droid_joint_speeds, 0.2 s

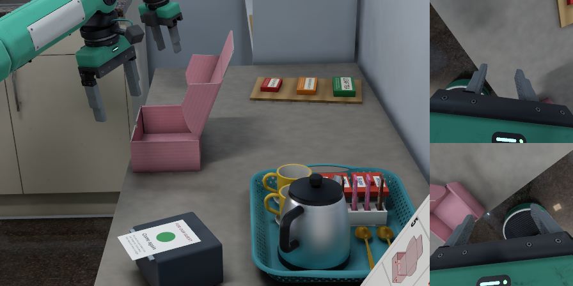R joints 107 46 -89 107 -80 92 -89, 568 -197 1011, 13 6 -99, -48 -87 -12, 100. L joints 124 54 -124 100 96 -79 90, 621 380 952, 17 12 -98, 76 -65 5, 50. Torso joints 511. Base. Camera 773 -1410 1460, -2 91 -41, 100 1 -3

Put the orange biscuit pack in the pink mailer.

[0.00, 0.01, 0.00, 0.00, 0.00, 0.00, 0.00, 0.09, -0.17, 0.02, 0.13, -0.23, -0.09, -0.29, 0.42, 0.50, 0.004, 0.000, 0.000, 0.00]
